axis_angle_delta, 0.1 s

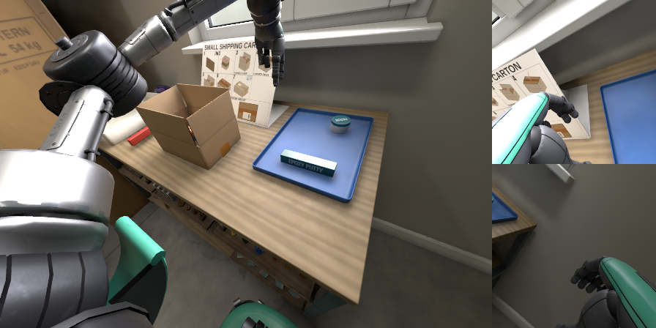R 586 -271 132, 26 4 -96, 95 16 26, 61, tips 15 9 124, 21 85 125, 4 85 126, -12 85 122, -27 87 109. L 670 283 200, -14 -5 -99, -92 -36 15, 65, tips 15 -6 124, 24 -87 126, 7 -87 126, -10 -40 66, -21 -39 60. Base. Head 34 31. Camera 202 51 374, 53 49 -70, 54 -82 -17

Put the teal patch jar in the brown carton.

right position: 0.0 0.0 0.0; rotation: 0.91 0.19 0.36 0.1; gripper: 6.1; thumb: 0.0 0.0 0.0; index: 0.0 0.0 0.0; middle: 0.0 0.0 0.0; ring: 0.0 -0.1 0.0; little: 0.0 0.0 0.0
left position: 2.7 -5.5 -2.3; rotation: -0.45 -0.12 -0.88 6.8; gripper: 6.5; thumb: 0.0 0.0 0.0; index: 0.0 0.1 0.0; middle: 0.0 0.0 0.0; ring: 0.0 0.0 0.0; little: 0.0 0.0 0.0
base: 0.0 0.0 0.0
